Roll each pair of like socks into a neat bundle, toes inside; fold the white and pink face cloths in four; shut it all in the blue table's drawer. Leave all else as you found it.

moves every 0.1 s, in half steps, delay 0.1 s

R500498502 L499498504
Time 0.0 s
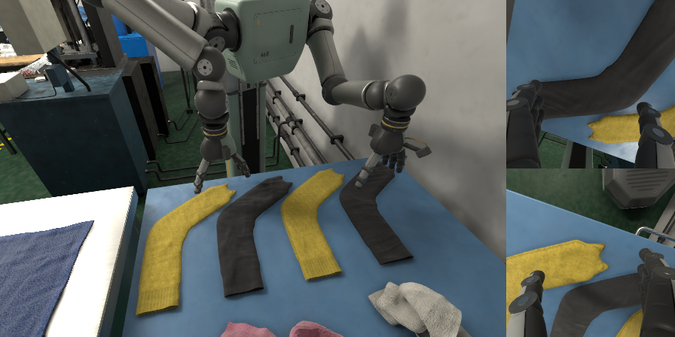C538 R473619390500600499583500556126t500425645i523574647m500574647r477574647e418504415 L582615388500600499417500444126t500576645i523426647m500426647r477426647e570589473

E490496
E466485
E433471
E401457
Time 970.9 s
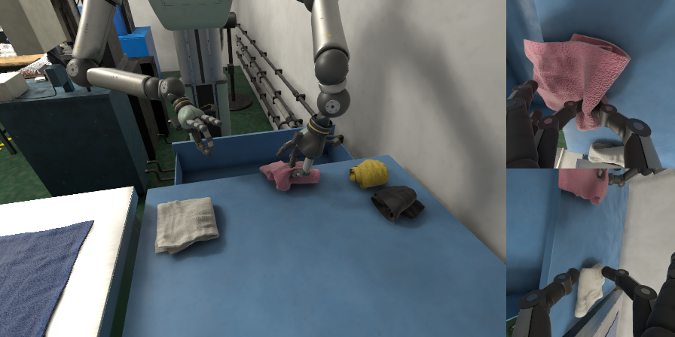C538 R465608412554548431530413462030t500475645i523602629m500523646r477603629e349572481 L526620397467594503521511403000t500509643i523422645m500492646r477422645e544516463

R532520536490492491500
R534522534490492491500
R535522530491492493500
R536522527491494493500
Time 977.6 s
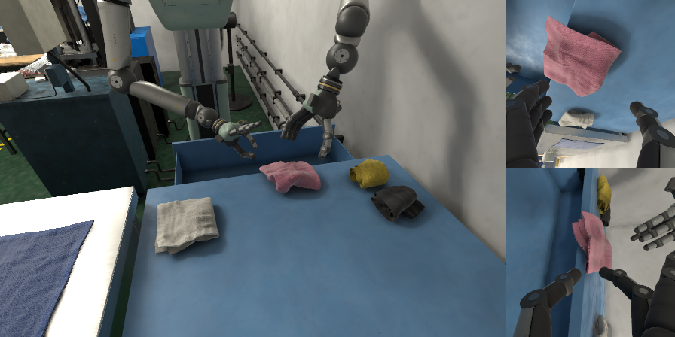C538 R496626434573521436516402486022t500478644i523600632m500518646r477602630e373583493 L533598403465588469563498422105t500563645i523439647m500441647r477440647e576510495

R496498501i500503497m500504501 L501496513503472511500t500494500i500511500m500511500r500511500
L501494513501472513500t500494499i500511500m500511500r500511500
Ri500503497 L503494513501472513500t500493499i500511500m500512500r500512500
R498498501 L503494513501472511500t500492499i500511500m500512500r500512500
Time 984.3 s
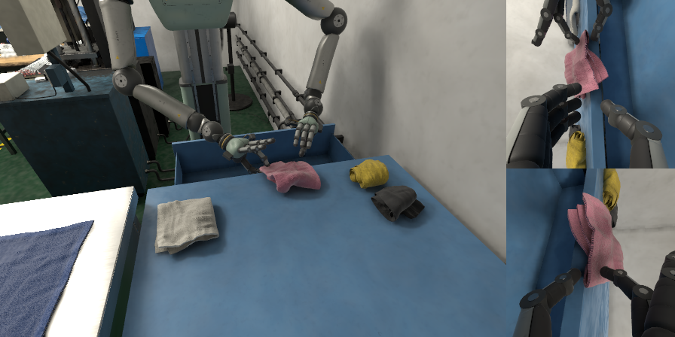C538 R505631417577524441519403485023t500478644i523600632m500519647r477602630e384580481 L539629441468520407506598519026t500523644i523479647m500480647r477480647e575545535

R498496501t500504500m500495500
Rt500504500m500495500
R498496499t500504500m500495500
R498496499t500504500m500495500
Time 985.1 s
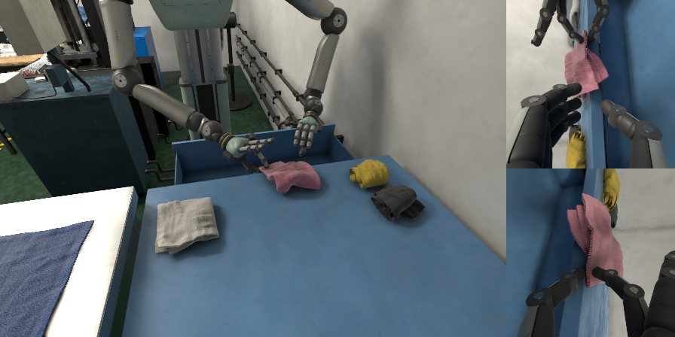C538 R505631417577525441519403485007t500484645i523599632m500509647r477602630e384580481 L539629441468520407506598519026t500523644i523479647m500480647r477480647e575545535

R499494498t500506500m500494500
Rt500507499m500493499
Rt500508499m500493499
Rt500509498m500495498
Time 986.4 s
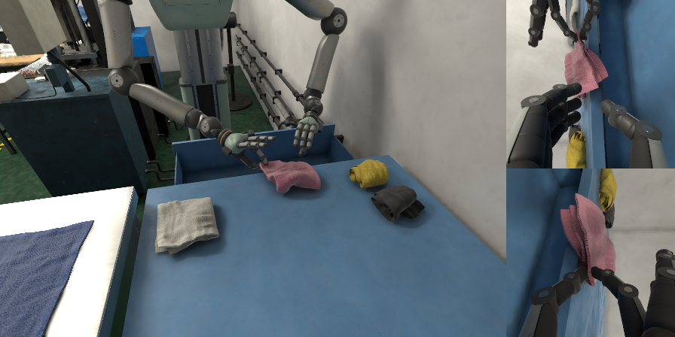C538 R504626417577525441523403489001t500487646i523590639m500506648r477588640e380580480 L539629441468520407506598519026t500523644i523479647m500480647r477480647e575545534

R492478506487498511500t500515494m500478489r500493504
R492480506487500509500
R495488505i500498501
R497494503498500501500i500498501
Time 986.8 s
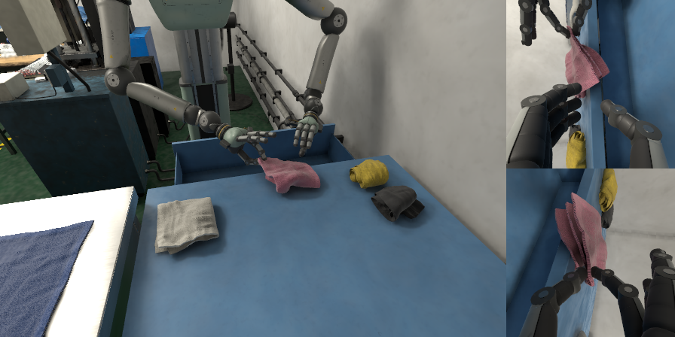C538 R503622418575524439529404498002t500487646i523585642m500506649r477581644e378579479 L539629441468520407506598519026t500523644i523479647m500480647r477480647e575545534

hold
Ri500498501
Lt500502501i500498500m500497500r500497500
L492504498495502503500t500505501i500494500m500494500r500494500
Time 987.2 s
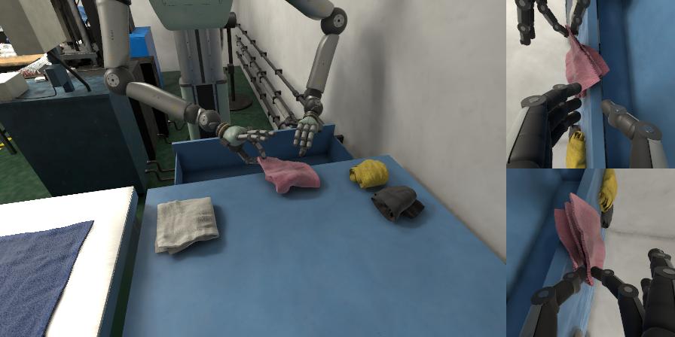C538 R503621418575524439529404498002t500487646i523583643m500506649r477580645e378579479 L539629441468520407506598519027t500523644i523479647m500479647r477479647e575545535

Ri500498501 L487510494491506504500t500507501i500492500m500492500r500492500
L485514494489506503500t500506500
L487512494489506503500
L485512494488506505500
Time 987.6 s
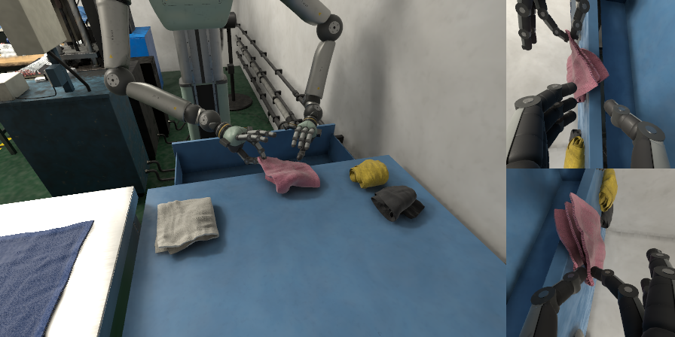C538 R503622418575524439529404498002t500487646i523581644m500506649r477580645e378579479 L537632440464513408504599512040t500529645i523471647m500472647r477472647e570553533

L487512494488506505500
Ri500499500 L485514494489506503500
L485512494489504503500
Ri500499500 L486510492491504504500
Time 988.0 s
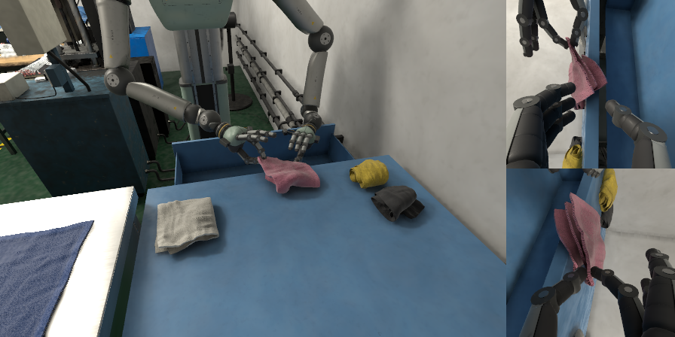C538 R503621418575524439529404498002t500487646i523580644m500506649r477580645e378579479 L534635438460503409501600503042t500530645i523471647m500471647r477471647e562562531

Ri500498501 L486510492493504504500
L487506488
Ri500498501 L499498502500500500500
hold
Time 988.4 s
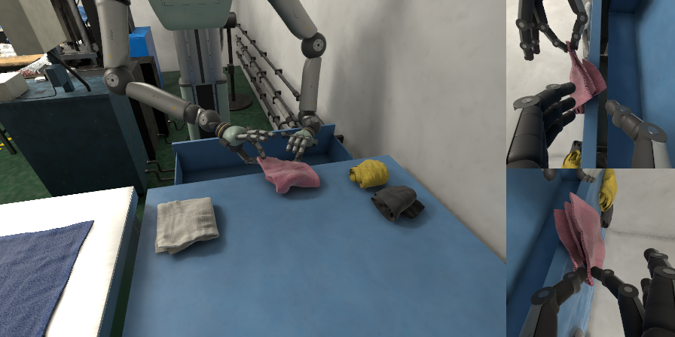C538 R503622419575524439529404498002t500487646i523578645m500506649r477580645e378579479 L533636437458500409500600500042t500530645i523471647m500471647r477471647e558565530

hold
hold
hold
L495498495505500497500
L491500493512500493500
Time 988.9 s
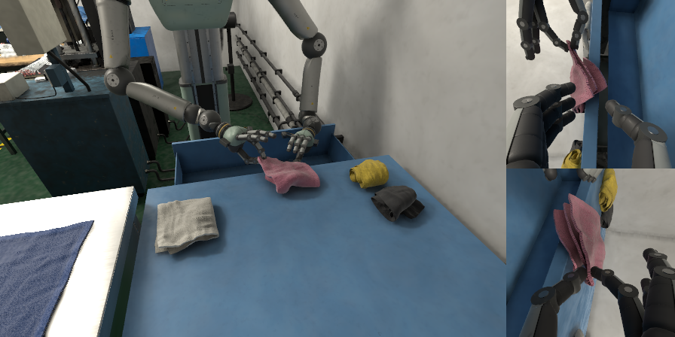C538 R503621418575524439529404498002t500487646i523578645m500506649r477580645e378579479 L533636437458502409501600502042t500530645i523471647m500471647r477471647e559564530

L491500493517500492500
L490500497517500492500
L491500495517500492500
L491500495517502492500
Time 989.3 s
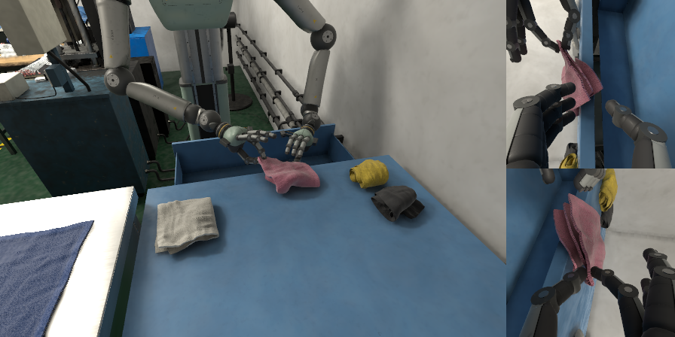C538 R503621418575524439529404498002t500487646i523578645m500506649r477580645e378579479 L532636435459515410506599514042t500530645i523471647m500471647r477471647e567555528

L491498494514502494500
L490500491512500495500
L487500488
L485498486
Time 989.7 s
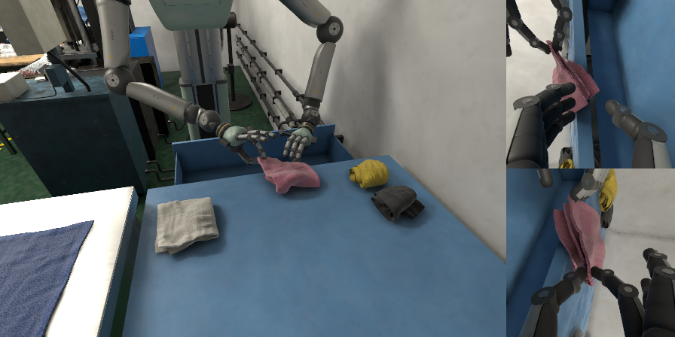C538 R503621418575524439529404498002t500487646i523578645m500506649r477580645e378579479 L530637433459524412510597522042t500530645i523471647m500471647r477471647e571551527

L488496484
L488492484
L490488485
L490484485
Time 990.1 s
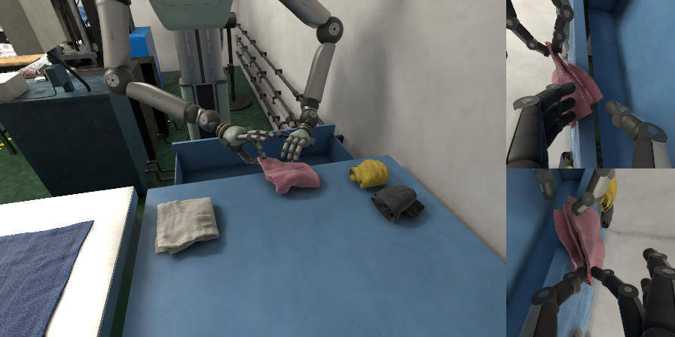C538 R503621418575524439529404498002t500487646i523578645m500506649r477580645e378579479 L527636429459524412510597522042t500530645i523471647m500471647r477471647e570551525

L491484487
L491484487
L491482487
L491480487
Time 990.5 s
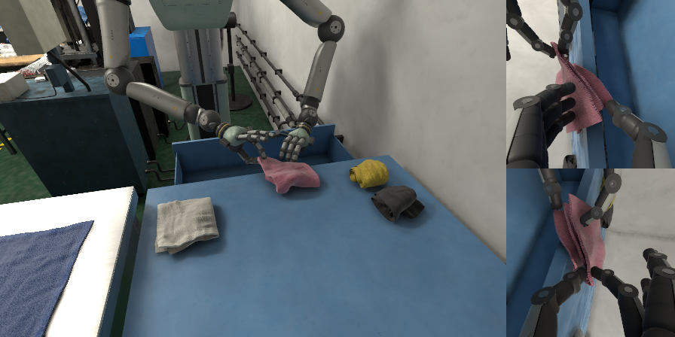C538 R503621418575524439529404498002t500487646i523578645m500506649r477580645e378579479 L526632426459524412510597522042t500530645i523471647m500471647r477471647e571549524

L492484490
L491482487e504488486
L491482487
L492482490
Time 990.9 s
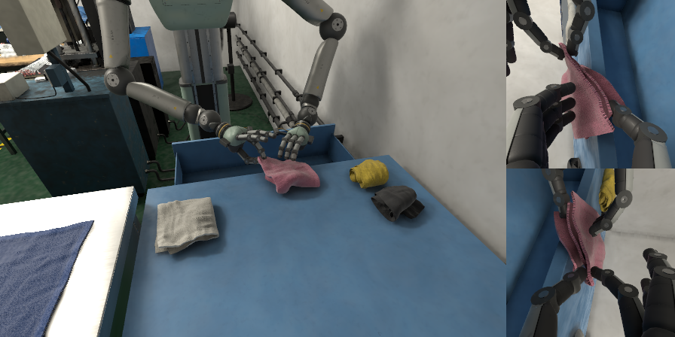C538 R503621418575524439529404498002t500487646i523578645m500506649r477580645e378579479 L524629423459524412510597522042t500530645i523471647m500471647r477471647e572547522

L495490495
hold
hold
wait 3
L495498503
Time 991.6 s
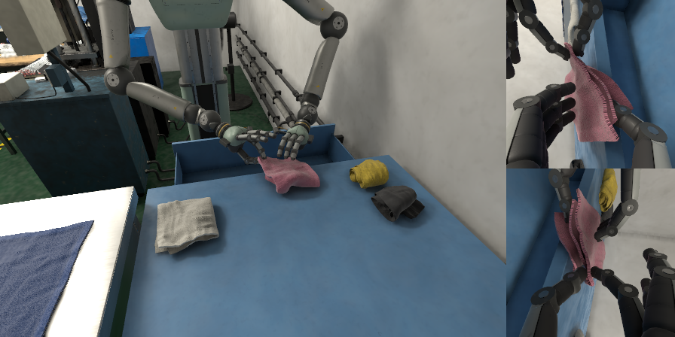C538 R503621418575524439529404498002t500487646i523578645m500506649r477580645e378579479 L524628422459524412510597522042t500530645i523471647m500471647r477471647e572547522

hold
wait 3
L499498504t500496500i500504500m500504500r500504500
L501498504t500495500i500505500m500505500r500506500
L500498506t500495500i500505500m500505500
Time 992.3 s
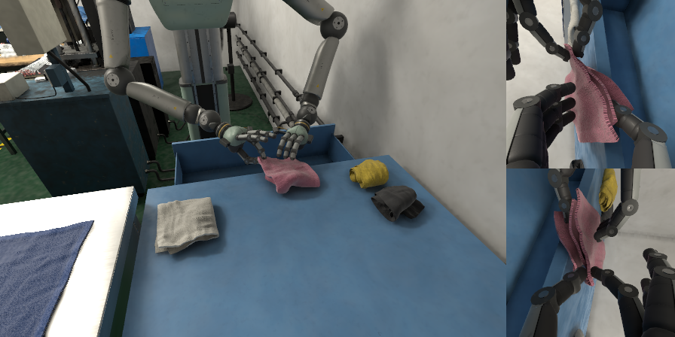C538 R503621418575524439529404498002t500487646i523578645m500506649r477580645e378579479 L524628423459524412510597522039t500529645i523472647m500473647r477473647e572547522

L500498506t500495500i500505500m500505500r500506500
L500496506t500495500i500505500m500505500r500506500
L501496504t500495500i500505500m500505500r500506500
L500498506t500495500i500505500m500505500r500506500
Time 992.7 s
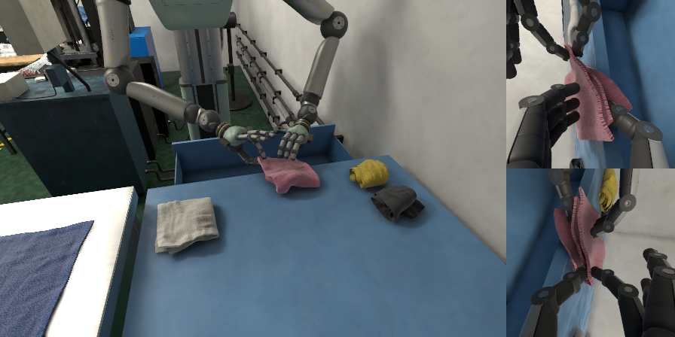C538 R503621418575524439529404498002t500487646i523578645m500506649r477580645e378579479 L524628424459524412510597522028t500524645i523478647m500479647r477480647e573546523

L500498506t500495500i500505500m500505500r500506500
L500498506t500495500i500505500m500505500r500506500
L503498505t500495500i500505500m500505500r500506500
L502498507t500495500i500505500m500505500r500506500
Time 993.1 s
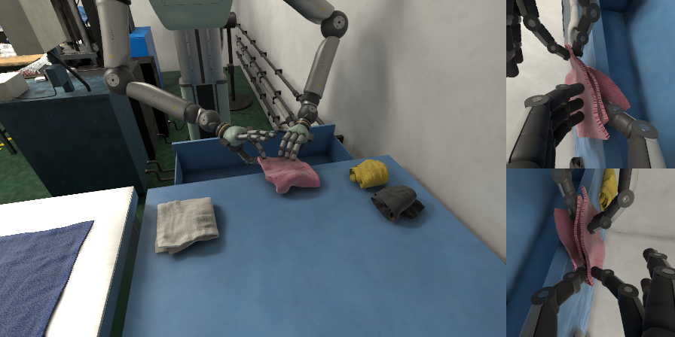C538 R503621418575524439529404498002t500487646i523578645m500506649r477580645e378579479 L525628425459524412510597522017t500518645i523484647m500484647r477486647e573546523

Lt500495500i500505500m500505500r500506500
L500498506t500495500i500506500m500506500r500506500
L500498506t500495500i500506500m500506500r500506500
Lt500495500i500506500m500506500r500506500
